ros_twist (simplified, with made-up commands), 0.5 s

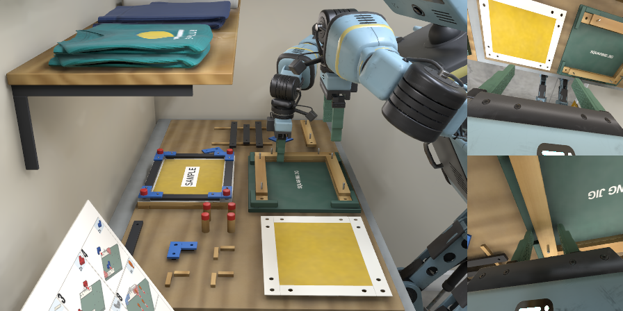R 480 -216 45, 4 -1 -100, -1 100 -1, 46. L 396 174 276, 0 0 -100, 0 -100 0, 110. Base. Camera 576 1239 655, 3 -92 -39, -100 -3 -1

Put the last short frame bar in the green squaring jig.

right_twist: {linear: {x: -0.051, y: -0.094, z: 0.119}, angular: {x: -0.01, y: 0.03, z: 0.89}}
right_gripper: {position: 0.046}
left_twist: {linear: {x: 0.000, y: 0.000, z: 0.000}, angular: {x: 0.00, y: 0.00, z: 0.00}}
left_gripper: {position: 0.110}
cmd_vel: {linear: {x: 0.000, y: 0.000}, angular: {z: 0.000}}
